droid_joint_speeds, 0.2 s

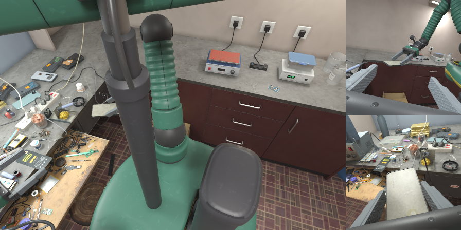R joints 56 26 1 137 84 59 19, 422 -317 280, 73 44 -52, 52 -85 1, 75. L joints 34 54 28 94 52 86 38, 471 53 360, -20 -98 -7, -98 20 -5, 110. Torso joints 600. Base. Camera -100 183 1015, 24 -60 -77, -92 -38 1

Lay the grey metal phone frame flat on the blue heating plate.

[-0.01, 0.00, 0.01, 0.01, 0.01, -0.01, 0.00, 0.41, 0.00, 0.01, 0.00, -0.01, 0.00, 0.00, 0.01, 0.00, 0.000, -0.069, -0.090, -0.05]
